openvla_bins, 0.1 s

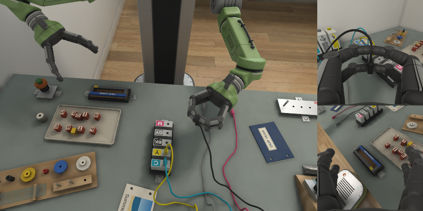R -266 -140 661, 65 73 20, -69 68 -23, 126, tips 18 -74 147, 18 74 147, -18 74 147, -18 -74 147. L 102 46 562, -71 66 -26, -70 -60 38, 0, tips 18 7 131, 18 -4 131, -18 -9 129, -18 12 129. Base. Camera 625, -1 -55 -84

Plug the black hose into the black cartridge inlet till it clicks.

128 128 128 128 128 128 255 128 128 128 128 128 128 128 128 128 128 128 128 111 135 126 120 121 129 0 128 128 128 128 128 128 128 128 128 128 128 128 128 128 128
